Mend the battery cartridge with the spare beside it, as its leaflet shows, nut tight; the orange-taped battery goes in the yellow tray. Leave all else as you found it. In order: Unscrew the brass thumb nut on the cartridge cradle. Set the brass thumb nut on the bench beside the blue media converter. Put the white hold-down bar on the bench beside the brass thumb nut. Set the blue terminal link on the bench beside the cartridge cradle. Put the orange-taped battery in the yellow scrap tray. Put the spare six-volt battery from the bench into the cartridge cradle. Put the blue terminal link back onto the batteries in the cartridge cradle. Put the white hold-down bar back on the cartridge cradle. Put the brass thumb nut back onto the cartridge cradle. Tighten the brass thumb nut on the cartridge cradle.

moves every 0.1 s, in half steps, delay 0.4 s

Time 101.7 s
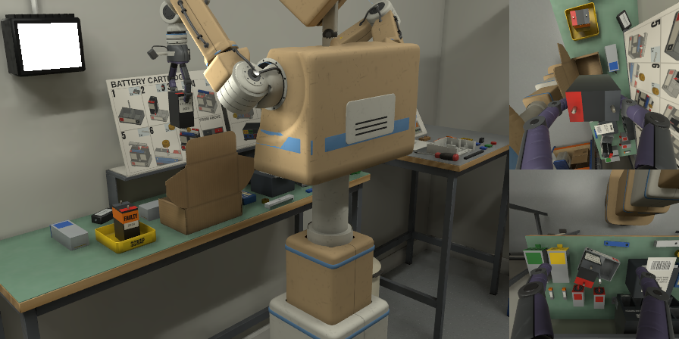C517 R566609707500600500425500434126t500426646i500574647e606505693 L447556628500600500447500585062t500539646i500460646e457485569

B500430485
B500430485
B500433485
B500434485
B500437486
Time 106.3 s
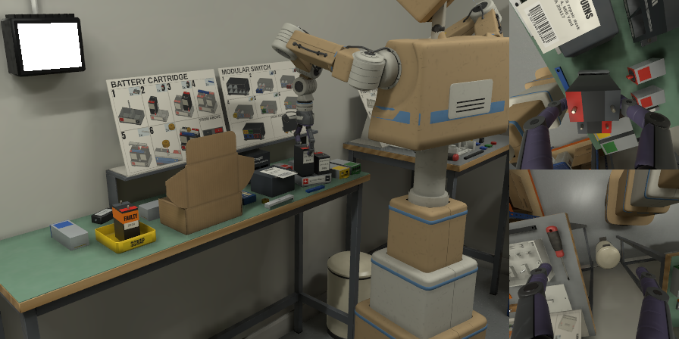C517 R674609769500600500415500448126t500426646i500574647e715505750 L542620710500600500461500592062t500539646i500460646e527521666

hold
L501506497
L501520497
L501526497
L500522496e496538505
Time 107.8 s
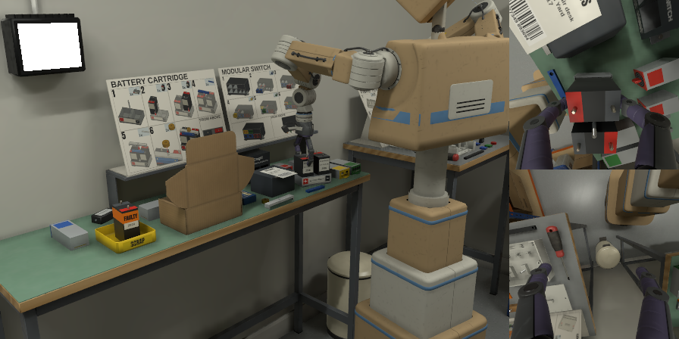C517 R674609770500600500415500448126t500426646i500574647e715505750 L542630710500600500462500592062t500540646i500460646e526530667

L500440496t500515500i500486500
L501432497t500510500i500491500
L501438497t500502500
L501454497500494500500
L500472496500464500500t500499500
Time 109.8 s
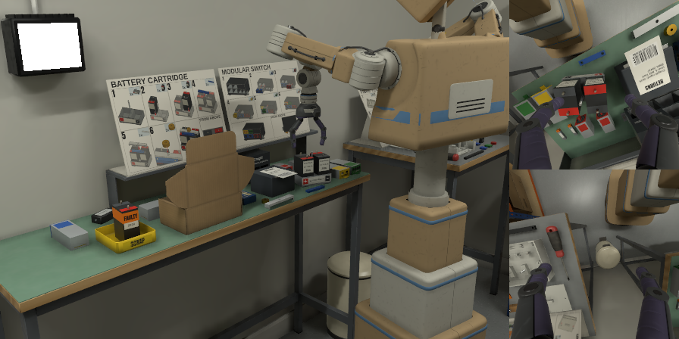C517 R674609769500600500415500448126t500426646i500574647e715505750 L546613703500600500406500465094t500556646i500445647e522521660

L512556474500482500500
L507582481
L504590491
L500584496
L500564496
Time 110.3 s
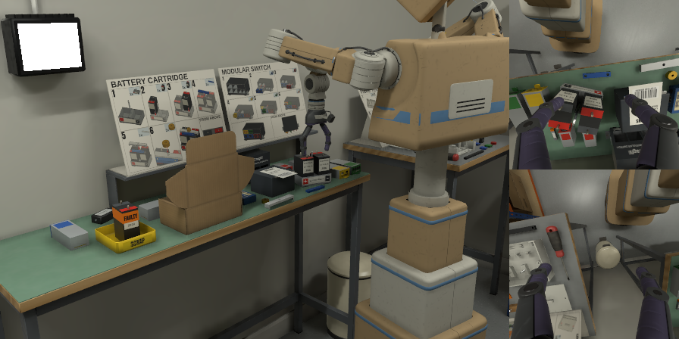C517 R674609769500600500415500448126t500426646i500574647e714505750 L551616693500600500421500439094t500556646i500445647e519524657

L501542497
L501520497
hold
hold
hold
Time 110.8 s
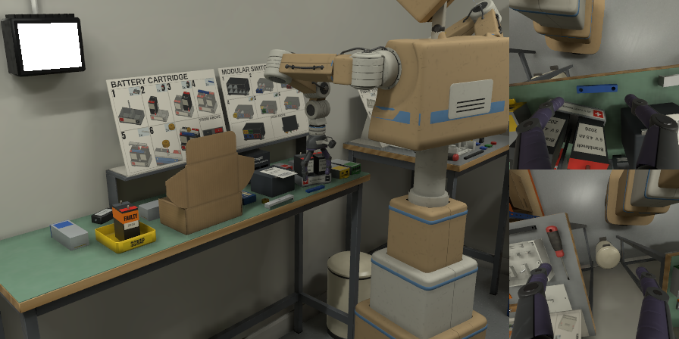C517 R674609770500600500415500448126t500426646i500574647e714505750 L552640691500600500422500437094t500556646i500445647e519540660

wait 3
L496516493
L492534491
L493534492500498500500
L495524496
L498518497
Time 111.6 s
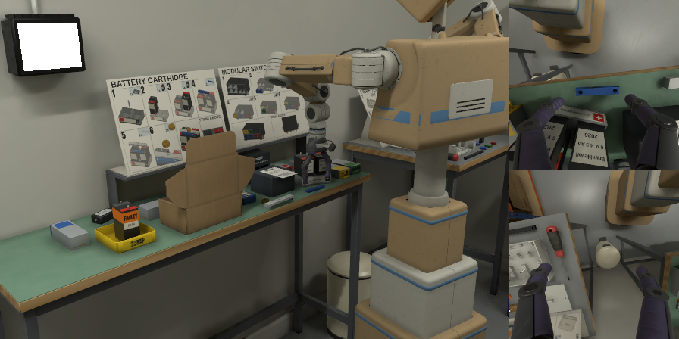C517 R674609769500600500415500448126t500426646i500574647e714505750 L552641691500600500422500437094t500556646i500445647e519542661

L501512497
L502506496
hold
hold
L500500496t500495500i500506500
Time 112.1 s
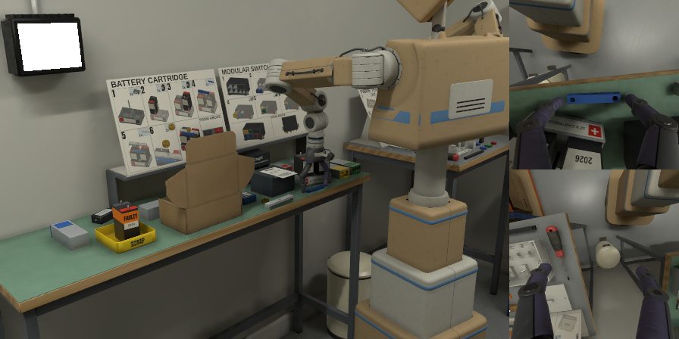C517 R674609769500600500415500448126t500426646i500574647e714505750 L550650690500600500423500437094t500556646i500445647e519548660

L500498496
hold
Lt500497500i500506500
Li500506500
L499498498500498500500t500498500i500506500
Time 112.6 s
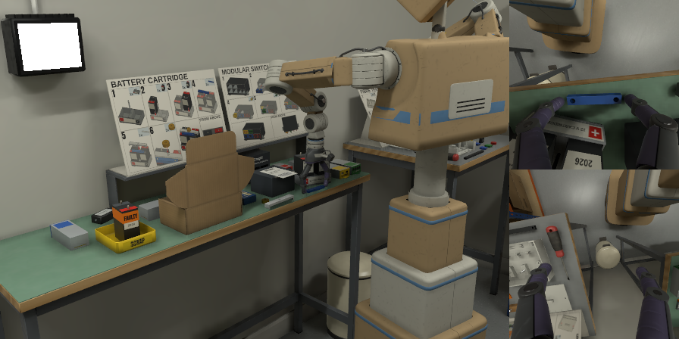C517 R674609769500600500415500448126t500426646i500574647e714505750 L550650690500600500423501436091t500554646i500446646e519548660

L499498498500500500500t500497500i500507501
Lt500500501i500503501
Lt500496501i500509501
L500498496500498500500t500491500i500515499
Lt500489500i500517499
L501500497t500488500i500517499
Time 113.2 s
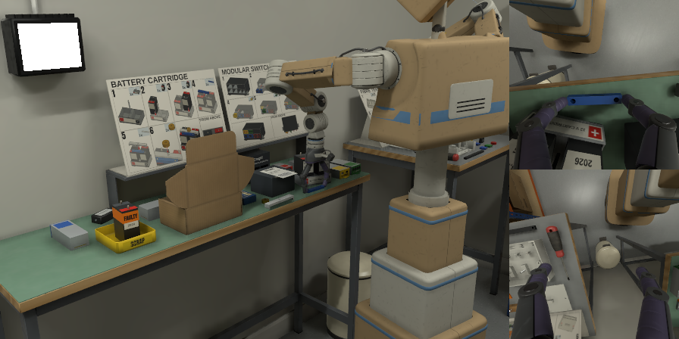C517 R674609769500600500415500448126t500426646i500574647e714505750 L550650690500600500423500436082t500550646i500452646e519548660

Li500517499
Lt500488499
Lt500489499
hold
L501498497
L501496497
L499492498
L499486498t500490500i500515499
L501482497
L501476497
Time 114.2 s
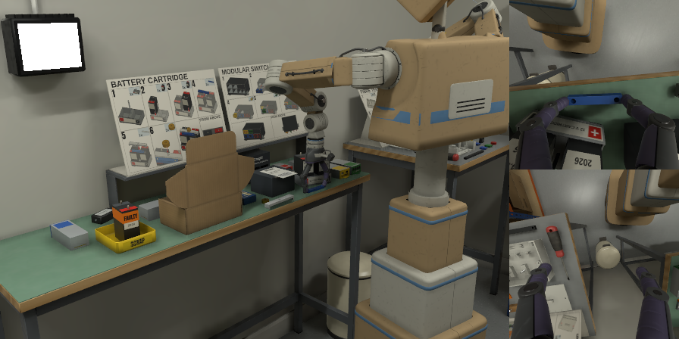C517 R674609769500600500415500448126t500426646i500574647e714505750 L550650690501600500423501436079t500549646i500454646e519548660

L501470497
L501480497
L499492498
hold
hold
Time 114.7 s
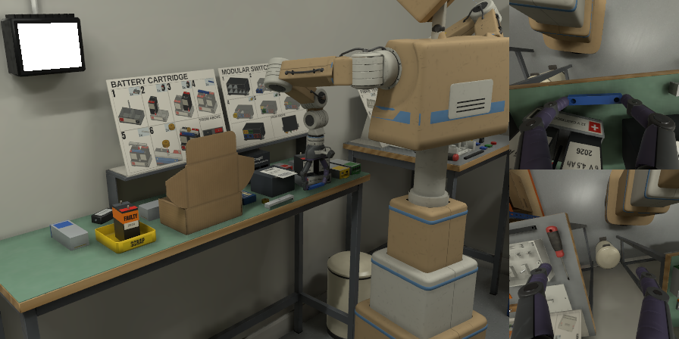C517 R674609769500600500415500448126t500426646i500574647e714505750 L550646690500600500423500436079t500549646i500454646e518546659

L501476497
L501452497
L501428497
L501414497
L501404497e498432489
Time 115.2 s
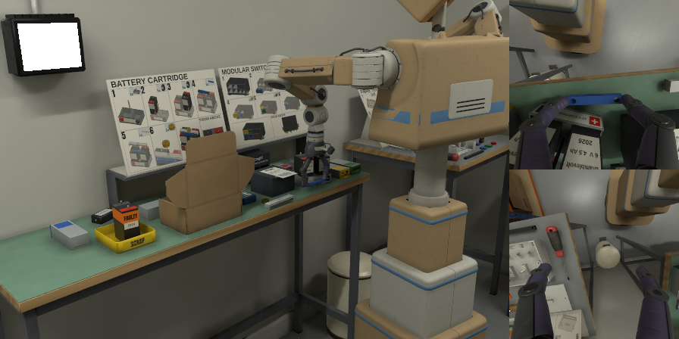C517 R674609769500600500415500448126t500426646i500574647e714505750 L550644690500600500423500436079t500549646i500454646e518544659

L500408500e506418491
L503424512498506501500e514428501
L506444525498514501500e522456513
L506468541500522500500e526478524
L507486554500530500500
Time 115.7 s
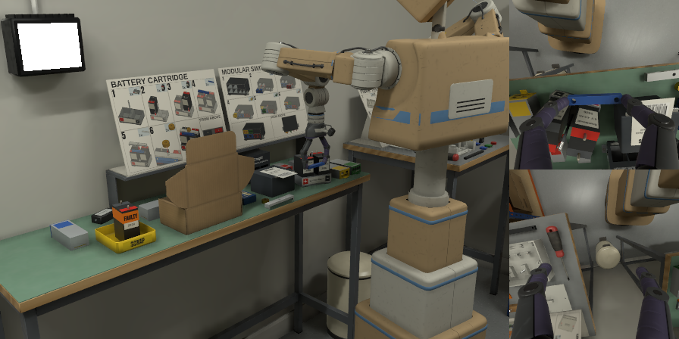C517 R674609769500600500415500448126t500426646i500574647e714505750 L550628690500600501423500436079t500549646i500454646e516532656

L505500555500532500500
L505506551500530500500
L504516530500518500500
L503522512
L501514502
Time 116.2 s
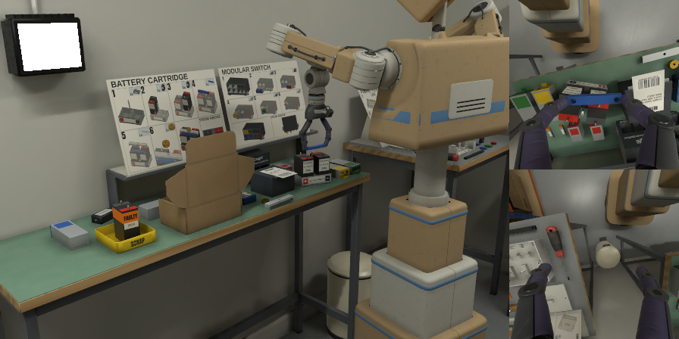C517 R674609769500600500415500448126t500426646i500574647e714505750 L551612698500600500416500446079t500549646i500454646e522520660

L499504498
L498498497503500501500
hold
hold
L501498497
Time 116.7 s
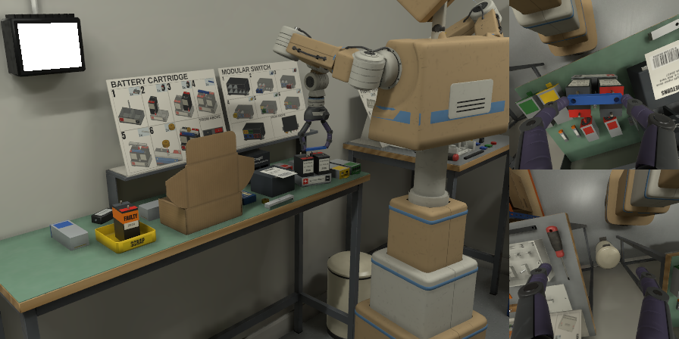C517 R674609770500600500415500448126t500426646i500574647e715505750 L552616707500600499408500461079t500549646i500454646e527523666

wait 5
L499498494
hold
hold
hold
hold
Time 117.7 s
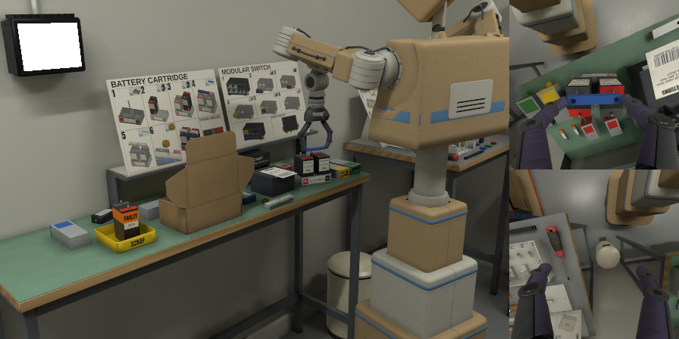C517 R674609769500600500415500448126t500426646i500574647e715505750 L552617708500600500408500461079t500549646i500454646e527523666

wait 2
L499512498500502500500
L499524498
L499524498
L501514497
hold
L500498496
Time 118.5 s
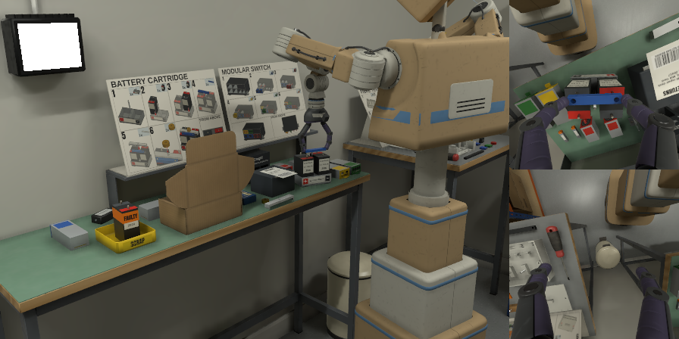C517 R674609769500600500415500448126t500426646i500574647e715505750 L552619707500600500407500462079t500549646i500454646e526524666

hold
hold
L499504498
L499510498
hold
L500500496
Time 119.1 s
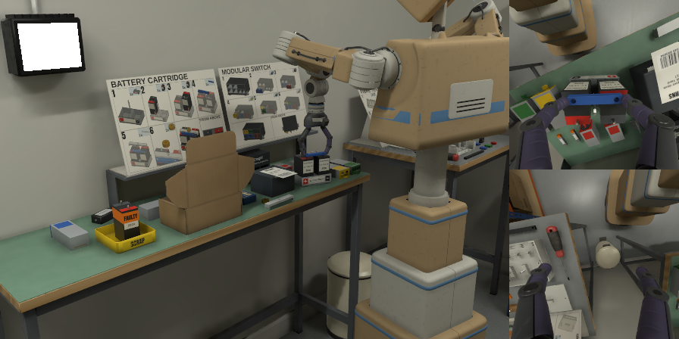C517 R674609769500600500415500448126t500426646i500574647e715505750 L552622707500600500407500462079t500549646i500454646e527526667

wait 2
Lt500495500i500508500
Lt500499500i500500501
Lt500502500i500498500
Lt500504500i500496500
Lt500508500i500491500
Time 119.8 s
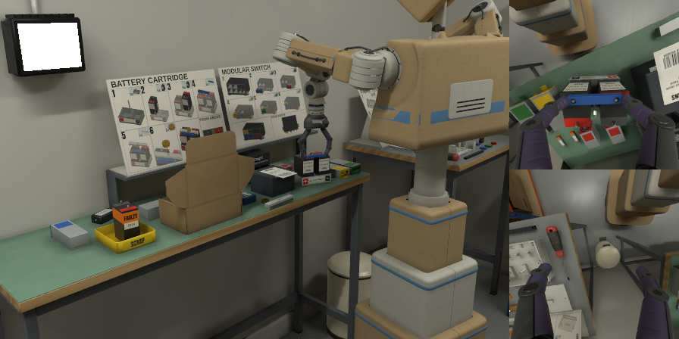C517 R674609769500600500415500448126t500426646i500574647e715505750 L552623708500600500407500462079t500549646i500454646e526527667

L501496497i500490500
L501482497500498500500t500503500i500491500
L501468497i500496500
L500474496i500501500
hold
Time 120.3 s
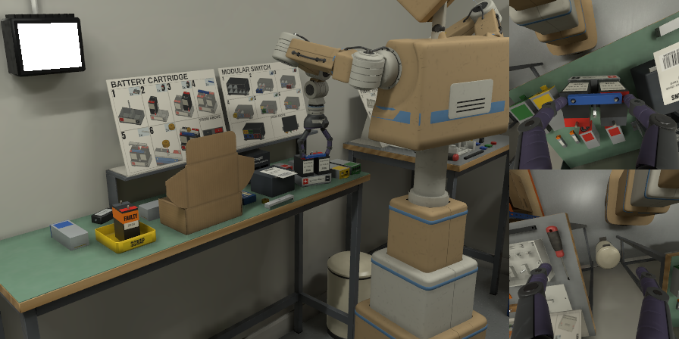C517 R674609769500600500415500448126t500426646i500574647e715505750 L552623708500600500407500462091t500556646i500448647e526527667

hold
hold
L495480491t500513500i500488500
L490462483500498500500t500516501i500483500
L477466462500492500500e475478466
L462480441500486500500t500507499e460484449
